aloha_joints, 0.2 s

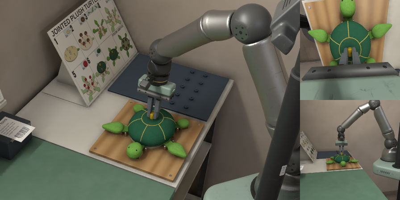R joints -42 23 -17 111 18 50 -119, 429 239 86, -10 10 -99, 73 69 0, 11. Torso joints 453. Base. Camera -707 787 1104, 72 -34 -61, -38 -92 6
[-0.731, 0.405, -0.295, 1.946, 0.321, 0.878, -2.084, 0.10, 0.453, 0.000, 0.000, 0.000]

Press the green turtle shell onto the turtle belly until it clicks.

[-0.731, 0.432, -0.290, 1.947, 0.324, 0.854, -2.083, 0.00, 0.452, 0.000, 0.000, 0.000]
